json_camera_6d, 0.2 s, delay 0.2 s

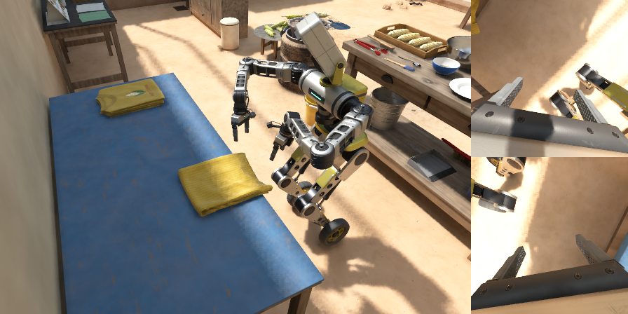R 31 -116 1699, 5 87 50, -53 44 -72, 100. L 204 -20 1588, -23 72 65, 54 -46 70, 101. Base. Camera 1795, 0 -76 -65
{"right": {"position": [0.031, -0.116, 1.699], "rotation": [0.846, 0.225, -0.483, -0.530, 0.445, -0.722], "gripper": 0.100}, "left": {"position": [0.204, -0.020, 1.588], "rotation": [-0.808, -0.516, 0.284, 0.542, -0.463, 0.701], "gripper": 0.101}, "base": [0.000, 0.000, 0.000]}

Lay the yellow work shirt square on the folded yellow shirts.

{"right": {"position": [0.039, -0.109, 1.679], "rotation": [0.750, 0.290, -0.595, -0.661, 0.308, -0.684], "gripper": 0.100}, "left": {"position": [0.189, 0.012, 1.537], "rotation": [-0.680, -0.631, 0.373, 0.672, -0.332, 0.663], "gripper": 0.101}, "base": [0.000, 0.000, 0.000]}
